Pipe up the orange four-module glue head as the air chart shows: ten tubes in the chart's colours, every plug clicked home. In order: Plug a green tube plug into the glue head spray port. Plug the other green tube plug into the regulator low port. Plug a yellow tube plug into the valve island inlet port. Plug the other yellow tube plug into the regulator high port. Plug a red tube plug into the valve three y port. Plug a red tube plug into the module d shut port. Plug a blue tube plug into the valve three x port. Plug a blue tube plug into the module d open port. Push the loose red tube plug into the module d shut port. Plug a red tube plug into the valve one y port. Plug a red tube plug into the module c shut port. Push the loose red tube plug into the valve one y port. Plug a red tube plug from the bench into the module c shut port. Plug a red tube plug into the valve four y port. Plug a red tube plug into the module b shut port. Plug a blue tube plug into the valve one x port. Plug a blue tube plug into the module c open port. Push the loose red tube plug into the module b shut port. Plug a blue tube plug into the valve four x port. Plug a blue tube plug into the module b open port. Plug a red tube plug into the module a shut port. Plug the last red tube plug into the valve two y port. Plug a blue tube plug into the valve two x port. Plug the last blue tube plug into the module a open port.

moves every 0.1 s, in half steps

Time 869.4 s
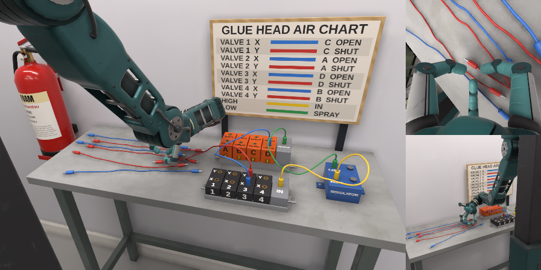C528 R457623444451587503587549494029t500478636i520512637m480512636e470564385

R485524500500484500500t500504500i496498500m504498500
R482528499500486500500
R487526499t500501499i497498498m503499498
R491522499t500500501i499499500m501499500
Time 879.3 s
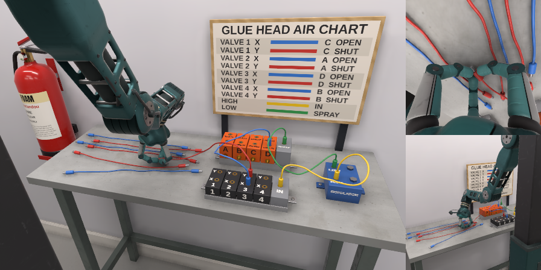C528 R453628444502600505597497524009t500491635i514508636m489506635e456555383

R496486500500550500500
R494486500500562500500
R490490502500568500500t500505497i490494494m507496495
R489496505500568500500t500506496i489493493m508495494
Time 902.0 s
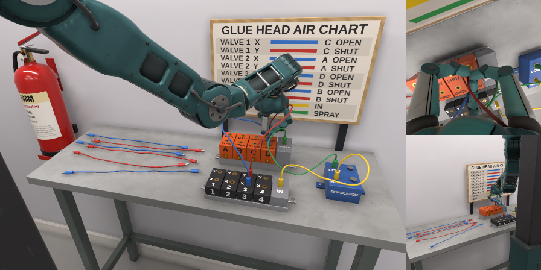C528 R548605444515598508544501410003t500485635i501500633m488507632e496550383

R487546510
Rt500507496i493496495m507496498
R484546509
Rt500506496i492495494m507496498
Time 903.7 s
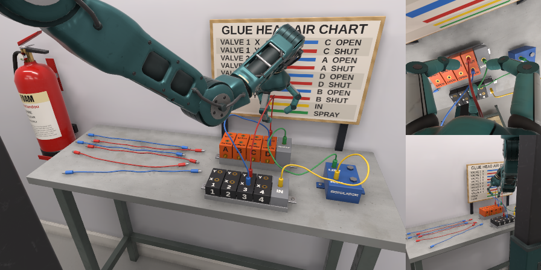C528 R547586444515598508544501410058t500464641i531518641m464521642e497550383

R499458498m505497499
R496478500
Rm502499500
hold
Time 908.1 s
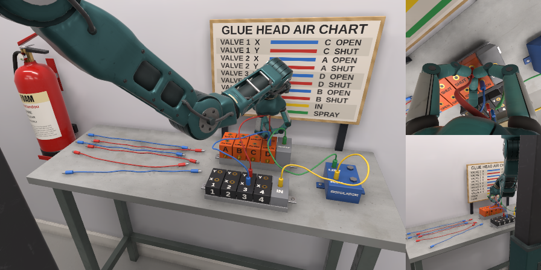C528 R546606445515598509521506402007t500486635i507504635m488507636e491556380

R502526504
R502528504
R499530503
R499532503
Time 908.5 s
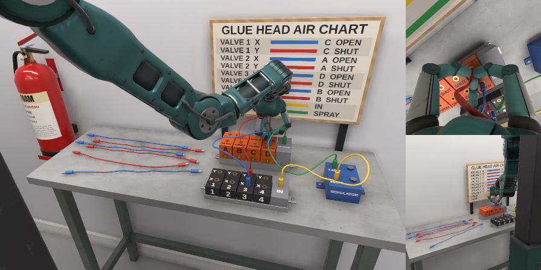C528 R546607445516598509521506402007t500486635i508504635m488507636e492556380

R499532503
hold
hold
hold
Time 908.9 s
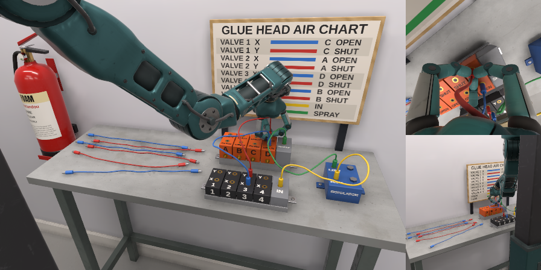C528 R546608445516598509521506402007t500487635i508504635m488507636e492556380

hold
R501512502t500513491i482490484m520488483
R500504500t500515490i480489482m522487481
R502502499t500510493i487492487m516491486
Rt500500498i500500496m504498495
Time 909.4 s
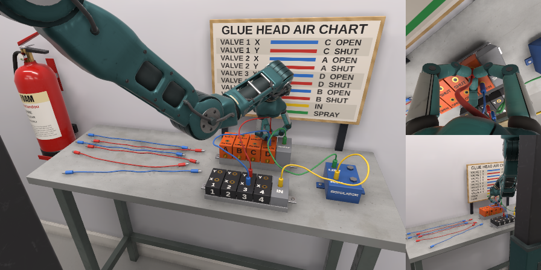C528 R546608445515599508521505402007t500487635i508504635m488507636e492556380

Rt500493502i510506501m494503500
Rt500492502i511507501m493504500
Rt500492503i512507503m491505502
Rt500496501i505503501m496503501
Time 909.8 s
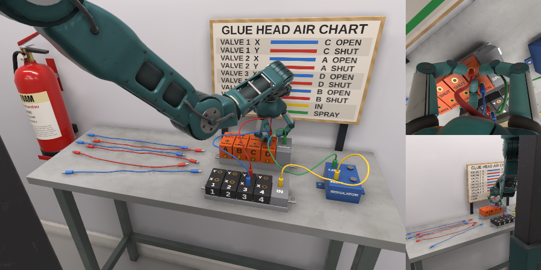C528 R547608445515599508521505402026t500478637i519511636m482511636e492556380

R498500501t500499500
R498498501t500499500i501500500m499501500
R498490501t500493500i506503500m494503500
R500480500t500488502i510506503m489506503
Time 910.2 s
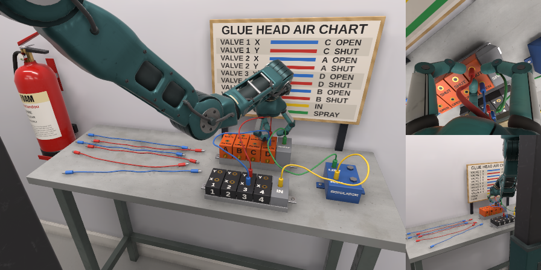C528 R546607445515599508521505402034t500474637i522513637m478512637e492556380

R500464500t500486507i514508510m485508510
R500446500t500487511i512507511m488507511
R501424502t500492509
R503408501i503502504
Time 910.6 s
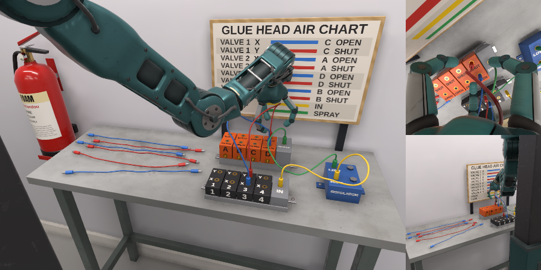C528 R547594445515598509521505402065t500459647i535520647m465520648e492555381

R500400500t500498502
R500398500m500500501
R500398500t500500499
R496404500t500500499
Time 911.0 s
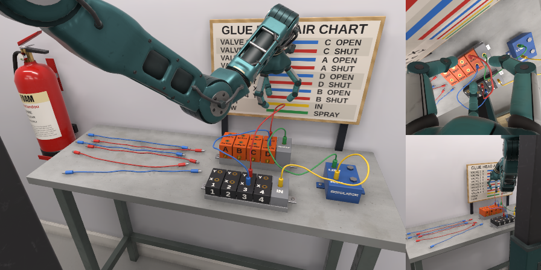C528 R547573445515598509521505402066t500459648i536521649m464521649e497549385

R473438498497496497500
R445474497494490492500
R411498494493486488500
R387502493492486486500t500502497i498499496m502499496
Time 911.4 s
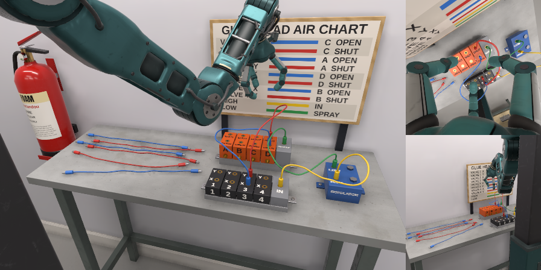C528 R533567444521597507528501404066t500459648i536521649m464520649e492551387

R375508492492488486500t500507493i493496489m507496489
R375512492493488488500t500513489i490494488m510494488
R379520490493488488500i490494492m510494492
R381524489494490490500t500507495i491495497m509495497
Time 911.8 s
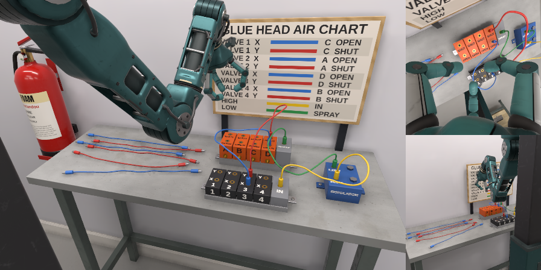C528 R508570442531595505536493407041t500471637i525515637m475514637e476561385

R381532491494490490500i495497499m505497499
R383538490494490490500t500502500i495497500m505497500
R388550491494490490500t500503500i496497500m504498500
R395562492496490491500t500505500
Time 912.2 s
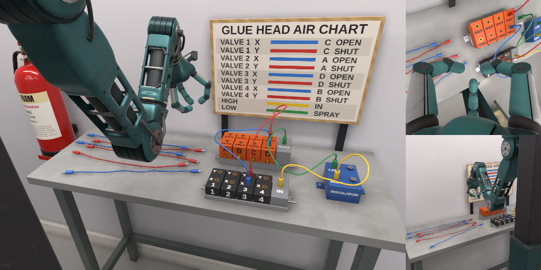C528 R487577441537593503541487410031t500474637i520512637m480511637e459569379

R406578494496490491500t500503498i498499498m502499498
R419590493494490492500t500509495i491495493m509495493
R441602494494490492500t500503500i499500500m501500500
R460612497496490491500t500504499i493496497m506496497
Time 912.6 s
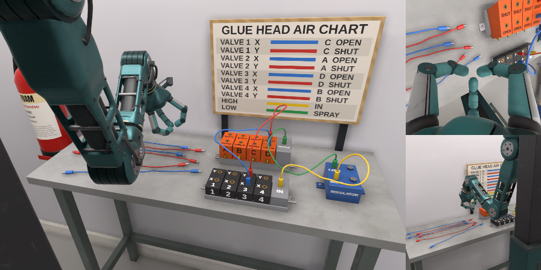C528 R470598439544590502546480414018t500481635i514508634m486508634e450575367

R482620499497490493500t500498503i504502504m496502504
R497618499497492493500i503502502m497502502
R508594499
R509566501
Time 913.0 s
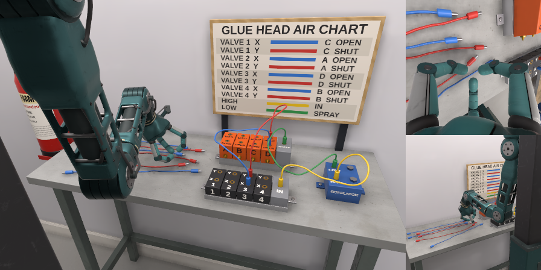C528 R469620439548588502549475416023t500480637i517510636m483510636e448577358

R507534501
hold
R502500499
hold
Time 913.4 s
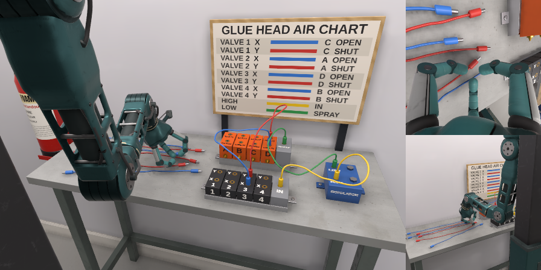C528 R470622439548588503549476416024t500479637i517510636m483510636e448577357

R502502499500498500500t500502500i499499500m501499500
R507514501500486500500t500503499i498499499m502499499
R513526501502476499500t500502500i499499500m501499500
R516528502502482499500t500502499i498499499m502499499
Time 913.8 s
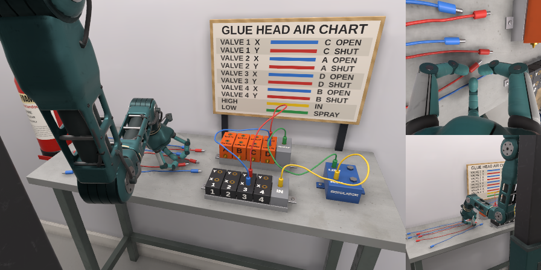C528 R471626439547588508558476422020t500482636i516509636m484509636e449577356

R513524501t500500501i500500501m500500501
R508520503
R505516502t500502501i498499501m501499501
R503512501t500505500i496498500m504498500
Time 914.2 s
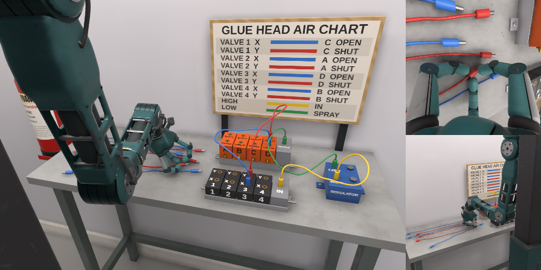C528 R473629440547588509558477422018t500483637i515509637m484509636e449577355

R503514501i495497500
Rt500505500i495497500
Rt500499500m503498501
Rm499500500
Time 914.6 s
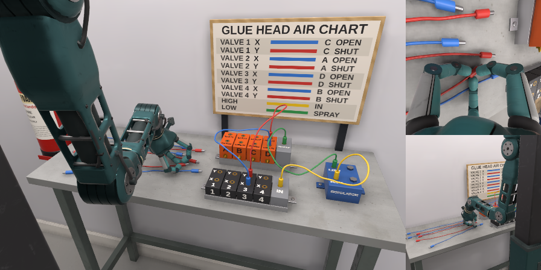C528 R473629440547588509558477422013t500486637i513507636m486508637e449577356

Ri496497500
hold
hold
hold
Rm499500501
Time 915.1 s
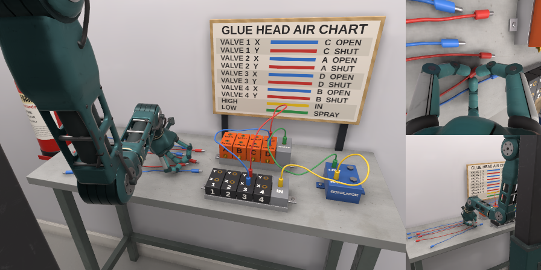C528 R473629440547588509558477422014t500485637i512507636m486508636e449577355

hold
Rt500502499i498499500m501500500
Rt500504498i496498498m503498498
Rt500505497i494496496m506497497
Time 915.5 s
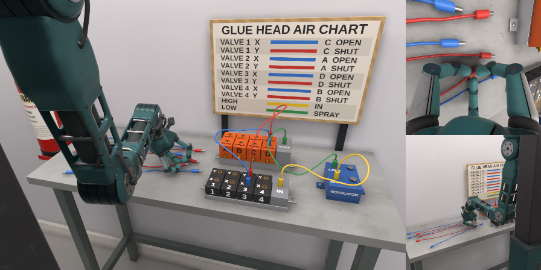C528 R473629440547588509558477422012t500487636i512507635m486508635e449577355

hold
hold
hold
R502500499
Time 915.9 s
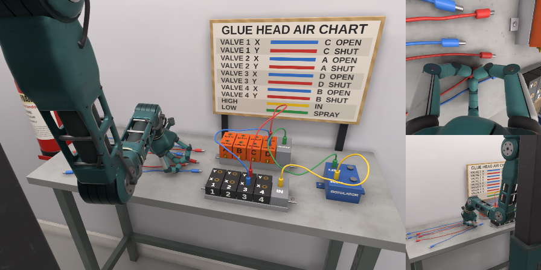C528 R473629440547588509559476422008t500487636i507504632m486508635e449577356

R502484499
R503464497512502502500t500504497
R503442492523508508500t500504498i499500501
R508418473534520518500t500503498i501500502m504498498
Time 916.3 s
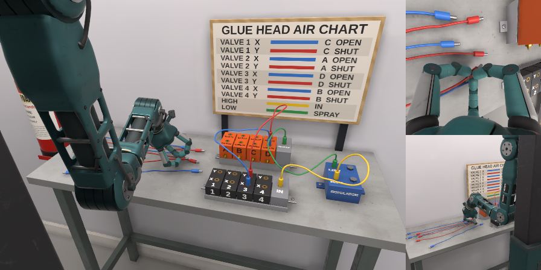C528 R473620439544588516556487418007t500487636i506504632m487508636e449578352

R517402458541530531500
R529406440542538539500i500500501
R539418432539544542500t500504497i499500500m505497496
R550438429534550544500i499499500
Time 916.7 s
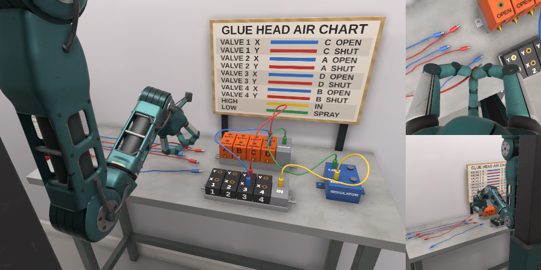C528 R479602427525591533529525408007t500487636i506504632m487508636e446578337

R558458432528554547500
R566480444525554548500
R571496457523552551500
R572516474521548556500
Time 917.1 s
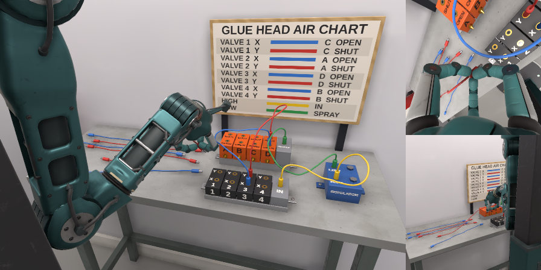C528 R492598416506590544482544412007t500487636i506504632m487508636e439577334

R569532489520544559500
R560546499519538561500t500503498i500500501m504498497
R550552505517532562500t500504498i499500501m505497497
R532550504513522551500t500505497
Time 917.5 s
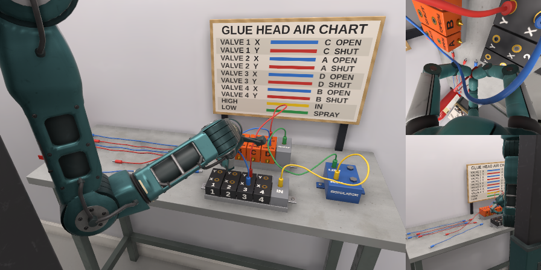C528 R503607417480580557442537427007t500487637i506504633m487508636e445578341

R516540502506512534500t500504498
R504522500501506517500
R501506502
hold
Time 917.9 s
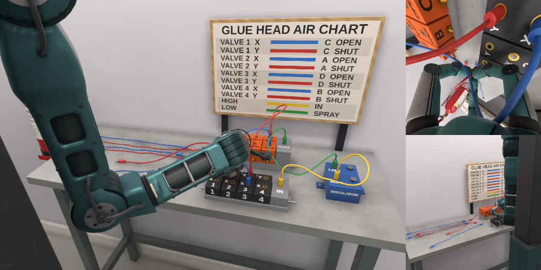C528 R504611417473576559435531430007t500487637i506504633m487508637e448578343

hold
hold
hold
hold
R498506496500494500500
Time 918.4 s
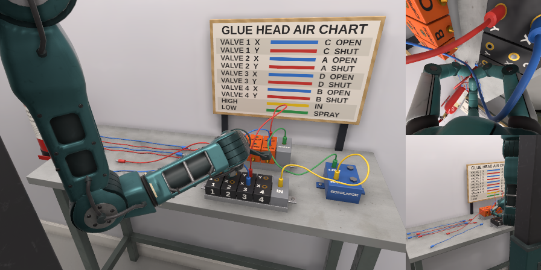C528 R504611417474577559436531430007t500487637i506504633m487508637e448578343

R498512494500490500500
R497512497
R494508500
R493504503
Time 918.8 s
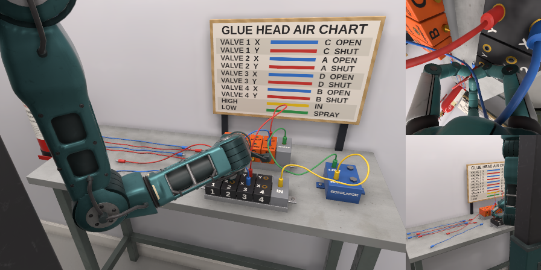C528 R503613416471577557439531427007t500487637i506504633m487508637e449578343

R493504503
R494504502
R496504502
R498504501
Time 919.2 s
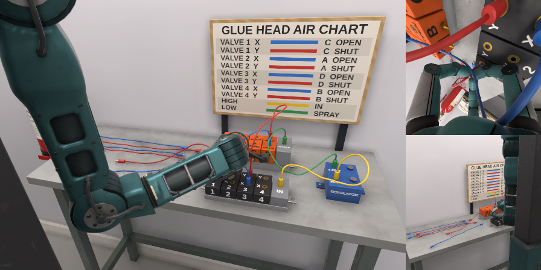C528 R502614417471577558439531428007t500487637i506503632m486508637e448578343

R498504501
R501504497t500505497i499499501m506496496
R504504494498500501500t500506496m507496495
R508502492496500500500t500505497m506496496
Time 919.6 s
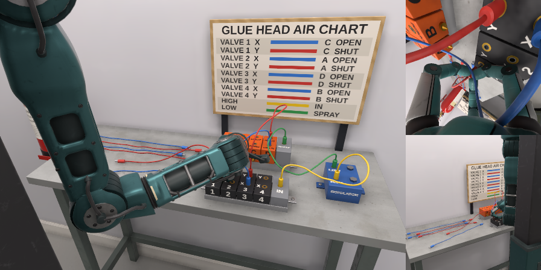C528 R502614417471577558439531427006t500487637i505503632m486508637e448578343

R507502491492500497500t500506496m507496495
R507502491491500495500i499499500
R505504491491500495500
R506504493489500494500
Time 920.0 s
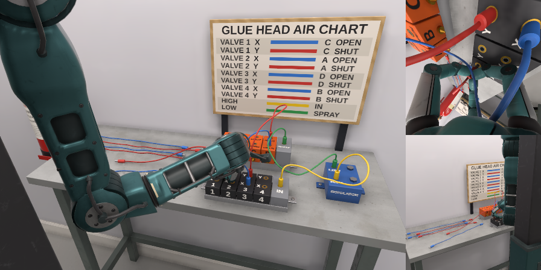C528 R504614415473580553440529426006t500487637i505503632m487508637e449578343

R506504493489500494500
R505504496492500497500
R501502497
hold
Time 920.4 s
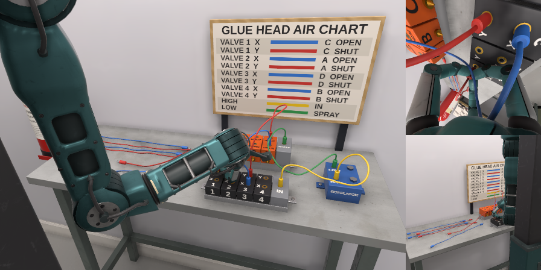C528 R504615414475584549440527424006t500487637i505503632m487508637e449578343

hold
hold
R499506503491498493500t500508495i497498499m509495494
R498508505482496488500t500512492i493496495m514492490
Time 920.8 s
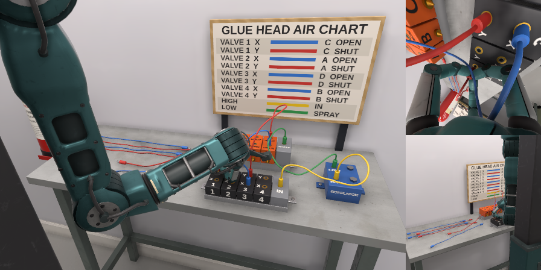C528 R504615414476585547441526424006t500487637i505503632m487508637e449578343

R499508503479498487500t500514490i489494492m517490486
R500506500478500490500
R502504499476500489500t500510492i495497495m513493490
R502504499478500488500t500501496i504502501m504497496
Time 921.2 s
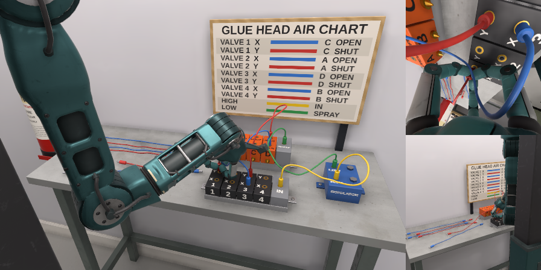C528 R504616414483593533444519420006t500487638i504502632m487508637e450578344

R500502500483496485500t500495499i511506504m498501499
R498500501489492485500t500494500i513507505m497502500
R497494503491488484500t500494501m496502501
R497494503493488483500i505503502
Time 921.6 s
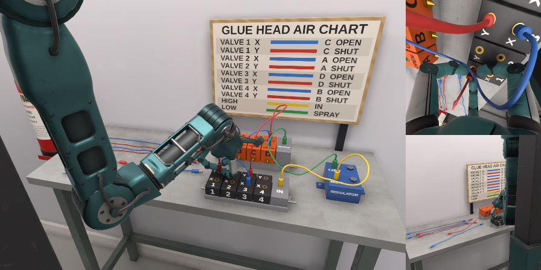C528 R504616414492597524450517415019t500482637i515509636m484509636e450578344

R498494505493490483500t500499500
R495494504493490483500t500501500m501500500
R496492506494488485500
R497494503494488485500
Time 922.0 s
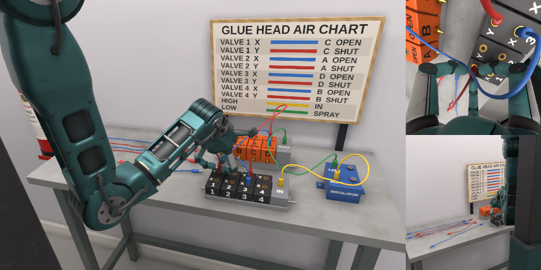C528 R504614415502598519459518411021t500481637i517510637m484509637e449578344

hold
hold
hold
Rt500505500i495497500m504498500
hold
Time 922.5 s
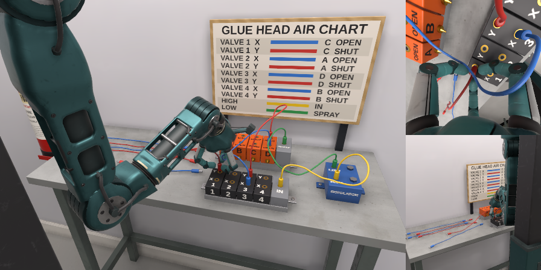C528 R504614415505598517462518409019t500482637i516509637m485509636e449578344

Rt500505500m504497500
Rt500505500i495497500m504497500
Rt500499500i495497500m504497500
Rm500500499
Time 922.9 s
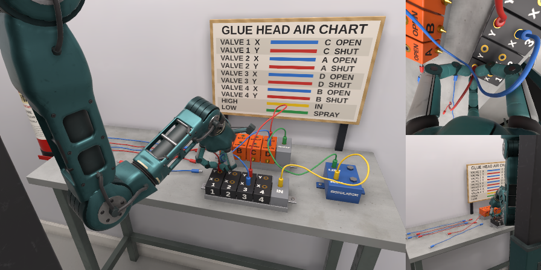C528 R504614415505598517462518409009t500487637i511506637m489507637e449578344

Rt500504497i496497496m505497496
Rt500510494i490494491m511494491
Rt500512493i488493489m513492490
Ri488493490
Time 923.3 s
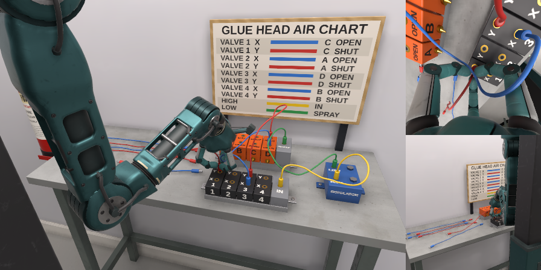C528 R504614415505598517462518409008t500487637i510506637m489506636e449578344

R501502502
R501506502
R501510502i487493489
R501514502t500512492i486492488m515491489
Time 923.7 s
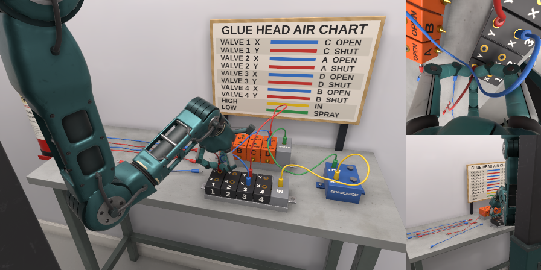C528 R504614415505598517462518409008t500487636i510506637m489506636e449578344

R501518502498500501500t500513491i484491486m516491487
R501520502m517490487
R500522504t500513491m517490486
R500524504
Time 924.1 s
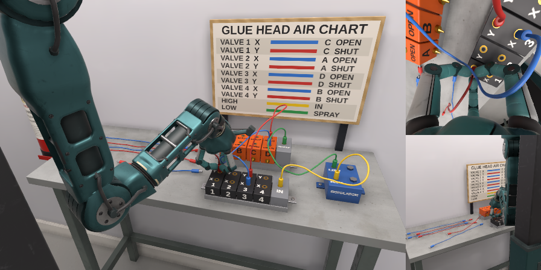C528 R504615414505598517462518409007t500488635i510506635m489506636e449578344

R499528503
R499528503
R499526503
hold
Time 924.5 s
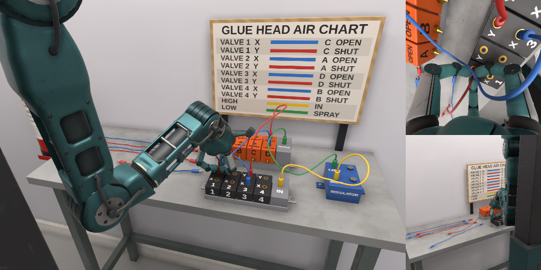C528 R504616415506598518462518409008t500488635i510506635m489506635e449578343

hold
R500512500t500514491i481489485m519489484
R500504500t500516489i480488482m521488482
R500502500t500510493i486492488m515491488
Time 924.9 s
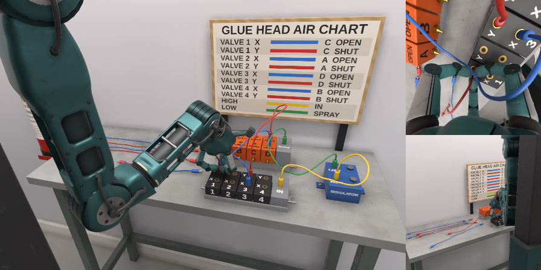C528 R504616415505598517462517409007t500488635i510506635m489506636e449578344

Rt500499498i498499496m503498496
Rt500491501i507504500m494504500
Rt500490502i509505501m492505501
Rt500491503i510506503m491505502
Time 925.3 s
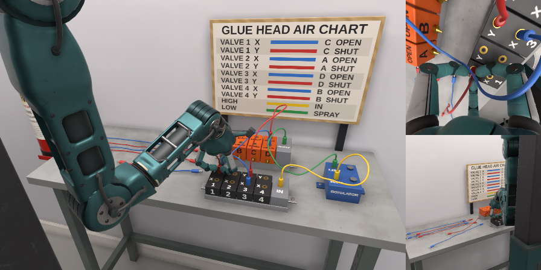C528 R504616414505598517462517409018t500481636i514508635m486508635e449578343

Rt500496501i505503502m495503501
Rt500499500m499501500
R500498500t500499500i501501500m499501500
R500490500t500494500i506503500m494503500
